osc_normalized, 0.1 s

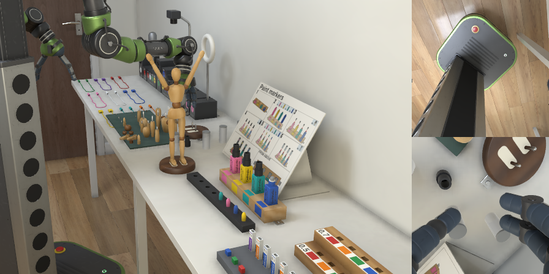R 455 -339 149, 31 1 -95, 91 28 30, 36, tips 0 -28 146, 12 26 146, -12 26 146. L 236 160 243, 0 0 -100, 57 -82 0, 126, tips 0 75 145, 12 -74 147, -12 -74 147. Base. Camera -1028 -1431 697, 78 53 -34, 57 -82 1

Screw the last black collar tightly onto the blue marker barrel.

[-0.013, -0.003, -0.037, -0.023, 0.043, 0.155, 0.42, 0.000, 0.000, 0.000, 0.000, 0.000, 0.000, 0.000, 0.000, 0.000, 0.000, 0.000, 0.000, 0.000, 0.000, 0.000, -1.00, 0.000, 0.000, 0.000, 0.000, 0.000, 0.000, 0.000, 0.000, 0.000, 0.000, 0.000, 0.000]
